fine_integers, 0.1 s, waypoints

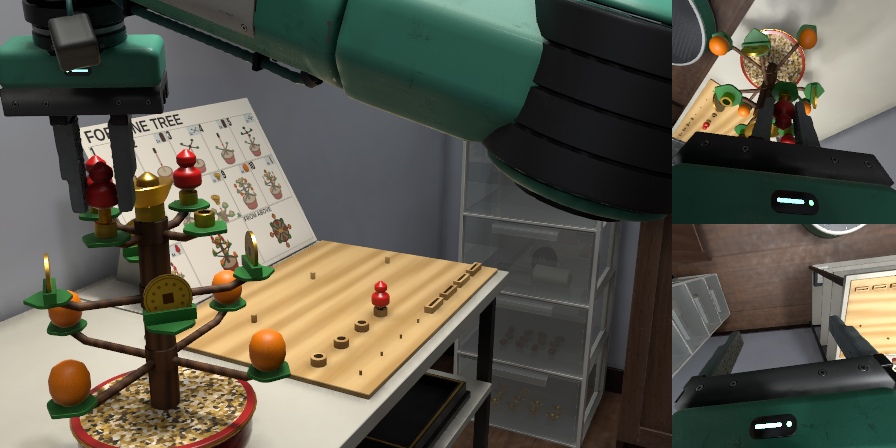R 410 -406 343, 0 0 -100, 0 100 0, 110. L 595 556 289, 10 -17 -98, 86 51 0, 24. Base. Camera 184 998 431, 41 -87 -28, -91 -42 -1
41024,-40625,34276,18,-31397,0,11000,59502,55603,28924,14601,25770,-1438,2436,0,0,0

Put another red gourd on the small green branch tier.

41034,-40745,34227,17,-31408,-7,11000,59440,55560,28712,14716,25700,-1392,37,5,29,0
